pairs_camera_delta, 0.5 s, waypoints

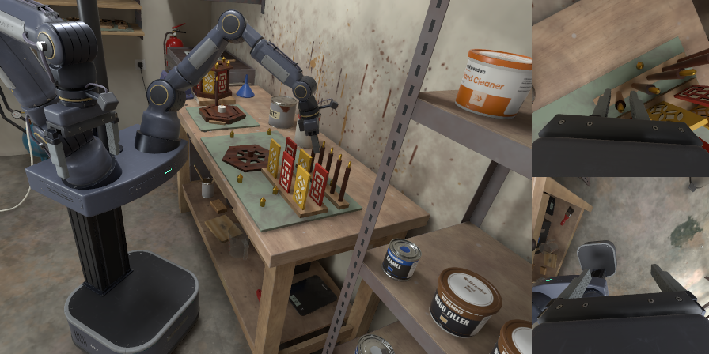R -355 -36 694, -10 85 51, -46 42 -79, 110. L 186 -109 1257, 25 86 45, -13 49 -86, 34. Base. Camera 1546, 10 -85 -51

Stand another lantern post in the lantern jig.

R: position x=+0 y=+0 z=+0 | L: position x=+0 y=+0 z=+0 grip=-34 | base forward=+0 left=+0 turn_left=+0.0
